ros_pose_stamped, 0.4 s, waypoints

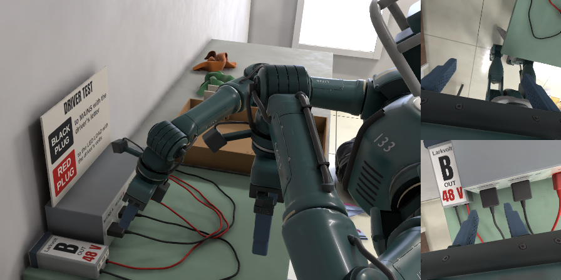R 584 41 90, 39 1 -92, 0 -100 -1, 44. L 290 234 286, 0 0 -100, 0 -100 0, 110. Base. Camera 260 821 732, 18 -86 -48, -97 -22 5
right_pose: {position: {x: 0.5837, y: 0.0415, z: 0.0900}, orientation: {x: -0.980, y: 0.000, z: -0.200, w: 0.004}}
right_gripper: {position: 0.0438}
left_pose: {position: {x: 0.2898, y: 0.2340, z: 0.2859}, orientation: {x: 1.000, y: 0.000, z: 0.000, w: 0.000}}
left_gripper: {position: 0.1100}
base: {forward: 0.0000, left: 0.0000, turn_left: 0.000}

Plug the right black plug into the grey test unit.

right_pose: {position: {x: 0.5205, y: 0.0417, z: 0.1390}, orientation: {x: -0.980, y: 0.000, z: -0.198, w: 0.003}}
left_pose: {position: {x: 0.2897, y: 0.2339, z: 0.2860}, orientation: {x: 1.000, y: 0.000, z: 0.000, w: 0.000}}
base: {forward: 0.0001, left: 0.0000, turn_left: 0.000}
